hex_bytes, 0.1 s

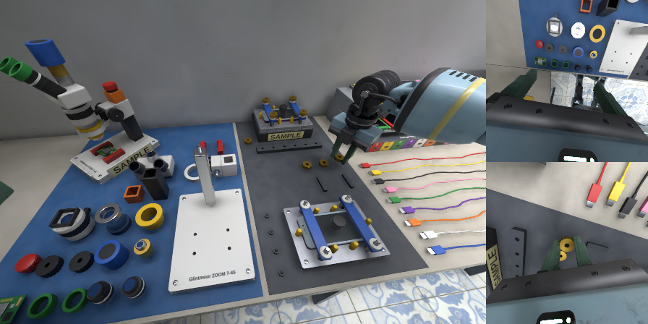R 295 381 402, 0 100 0, 61 1 -79, 27. L -305 145 102, -1 100 1, 100 1 3, 110. Base. Camera 410, 0 71 71, 100 0 0

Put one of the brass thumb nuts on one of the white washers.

76988C741800800800DE4800800800800800800000800800800
